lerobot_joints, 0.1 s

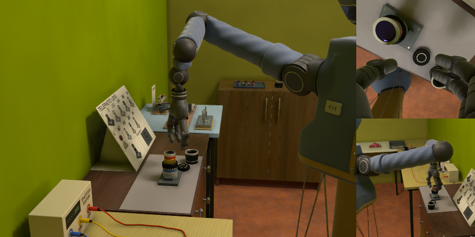R joints -17 109 21 134 -79 14 -110, 489 -489 125, 1 1 -100, -32 -95 -1, 63, tips 0 -43 170, 15 42 171, -15 42 171. Torso joints 576. Base. Camera 1377 703 670, -57 -77 -29, -80 60 -1
{"j1.pos": -17.4, "j2.pos": 108.6, "j3.pos": 20.7, "j4.pos": 134.0, "j5.pos": -78.5, "j6.pos": 13.6, "j7.pos": -109.6, "grip.pos": 41, "thumb_x.pos": 0.0, "thumb_y.pos": -43.4, "thumb_z.pos": 170.1, "index_x.pos": 15.2, "index_y.pos": 42.0, "index_z.pos": 170.8, "middle_x.pos": -15.2, "middle_y.pos": 42.3, "middle_z.pos": 171.2, "t1.pos": 576.2, "forward.pos": 0.0, "left.pos": 0.0, "turn_left.pos": 0.0}

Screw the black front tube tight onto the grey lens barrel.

{"j1.pos": -13.6, "j2.pos": 105.4, "j3.pos": 18.2, "j4.pos": 135.5, "j5.pos": -82.1, "j6.pos": 12.7, "j7.pos": -110.7, "grip.pos": 41, "thumb_x.pos": 0.0, "thumb_y.pos": -43.2, "thumb_z.pos": 169.4, "index_x.pos": 15.2, "index_y.pos": 42.4, "index_z.pos": 170.9, "middle_x.pos": -15.2, "middle_y.pos": 42.4, "middle_z.pos": 170.9, "t1.pos": 576.3, "forward.pos": 0.0, "left.pos": 0.0, "turn_left.pos": 0.0}
